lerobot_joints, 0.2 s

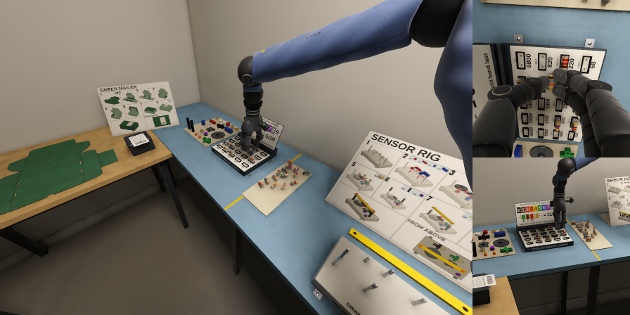R joints 120 10 -119 94 -67 26 31, 787 38 85, 2 -4 -100, -76 65 -4, 3, tips 0 -13 176, 15 11 178, -15 12 178. Torso joints 533. Camera 142 11 541, 77 13 -62, 16 -99 0
{"j1.pos": 119.6, "j2.pos": 10.4, "j3.pos": -119.1, "j4.pos": 93.6, "j5.pos": -67.5, "j6.pos": 26.0, "j7.pos": 31.1, "grip.pos": 2, "thumb_x.pos": 0.0, "thumb_y.pos": -13.4, "thumb_z.pos": 175.8, "index_x.pos": 15.2, "index_y.pos": 11.4, "index_z.pos": 178.2, "middle_x.pos": -15.2, "middle_y.pos": 12.4, "middle_z.pos": 177.6, "t1.pos": 532.9}

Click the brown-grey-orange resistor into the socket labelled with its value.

{"j1.pos": 118.3, "j2.pos": 6.9, "j3.pos": -121.4, "j4.pos": 84.1, "j5.pos": -67.5, "j6.pos": 28.1, "j7.pos": 25.2, "grip.pos": 0, "thumb_x.pos": 0.0, "thumb_y.pos": 8.5, "thumb_z.pos": 164.6, "index_x.pos": 15.2, "index_y.pos": -7.5, "index_z.pos": 169.2, "middle_x.pos": -15.2, "middle_y.pos": -4.6, "middle_z.pos": 169.4, "t1.pos": 532.6}
